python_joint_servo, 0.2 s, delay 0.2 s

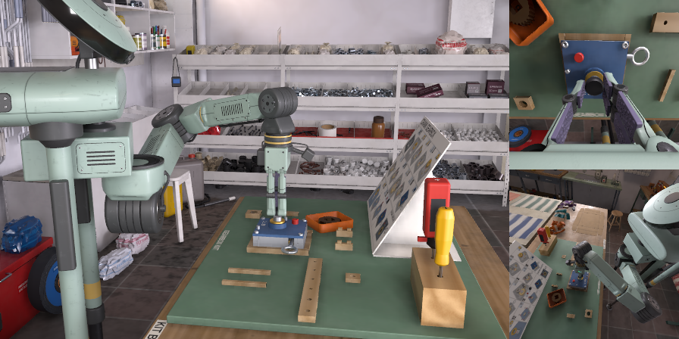R joints -78 108 62 125 59 101 -35, 554 55 109, 0 0 -100, -34 -94 0, 28. Torso joints 602. Base. Camera 269 -1188 502, 18 96 -23, 98 -18 -1
arm.servo_j([-1.355, 1.881, 1.076, 2.179, 1.026, 1.770, -0.615])
arm.gripper.move(0.028)
torso.move(0.602)
base.move(0.000, 0.000, 0.000)

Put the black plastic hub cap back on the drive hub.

arm.servo_j([-1.357, 1.879, 1.083, 2.187, 1.031, 1.762, -0.617])
arm.gripper.move(0.020)
